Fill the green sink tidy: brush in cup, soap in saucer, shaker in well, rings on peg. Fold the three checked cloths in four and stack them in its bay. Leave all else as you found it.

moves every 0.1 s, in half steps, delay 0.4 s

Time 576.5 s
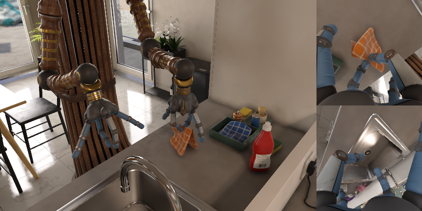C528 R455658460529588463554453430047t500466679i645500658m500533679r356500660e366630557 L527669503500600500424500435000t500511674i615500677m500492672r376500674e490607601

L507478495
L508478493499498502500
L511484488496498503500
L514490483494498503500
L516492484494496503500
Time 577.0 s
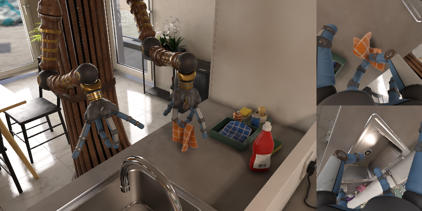C528 R455658460529588463554453430047t500466679i645500658m500533679r356500660e366630557 L529662501498600498424497435000t500511674i615500677m500492672r376500674e491605599

L517494482494496503500
L517492482494496503500
L517494482494498503500
L520496484494498503500
L524498486495498504500
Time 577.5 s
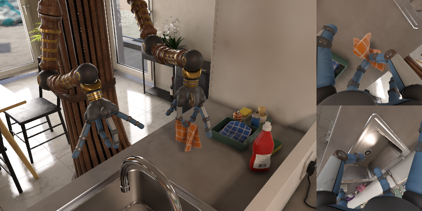C528 R455658460529588463554453430047t500466679i645500658m500533679r356500660e366630557 L532660496495600494426493433000t500511674i615500677m500492672r376500674e494601596

L525500484495498504500
L524498481495498504500
L523500483494498506500
L525500484494498506500
L524500486495498504500
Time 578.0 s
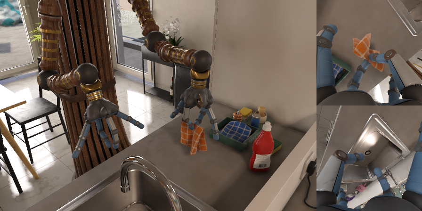C528 R455658460529588463554453430047t500466679i645500658m500533679r356500660e366630557 L539659489491599489428486432000t500511674i615500677m500492672r376500674e499594591

L521498487495498504500
L513498493496498503500
L504496500
hold
hold
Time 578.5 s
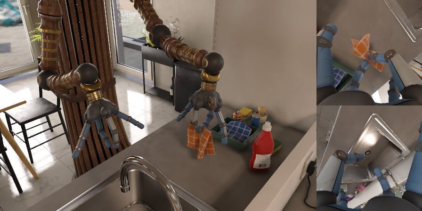C528 R455658460529588463554453430047t500466679i645500658m500533679r356500660e366630557 L545660484486598486430481431000t500511674i615500677m500492672r376500674e503586586

hold
hold
hold
hold
hold
